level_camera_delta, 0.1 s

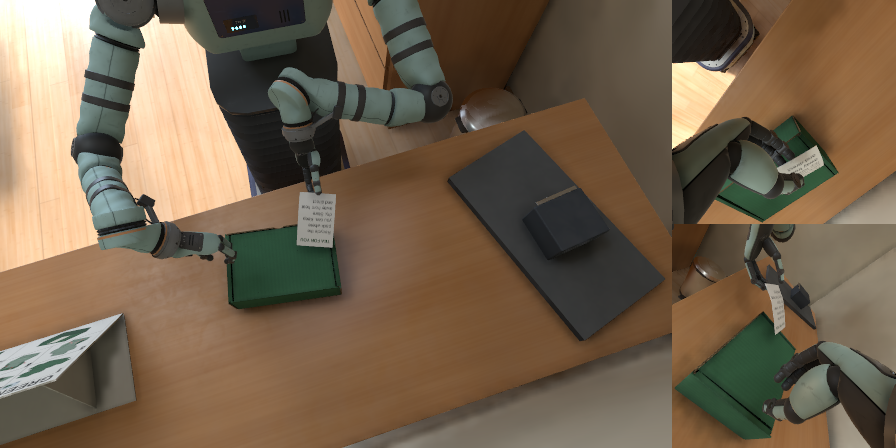R -259 819 235, 6 99 -9, 100 -5 4, 22, tips 13 22 105, 18 57 106, 3 57 106. L -65 819 372, 24 22 -95, 14 -97 -19, 17, tips 12 -24 105, 18 -55 106, 3 -54 105. Base. Camera 983, -3 94 34, 100 3 0

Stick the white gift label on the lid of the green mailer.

R543503483503495504500i500500499m500500499 L461500481489495498501t500500500i500500500m500500500 B500500500
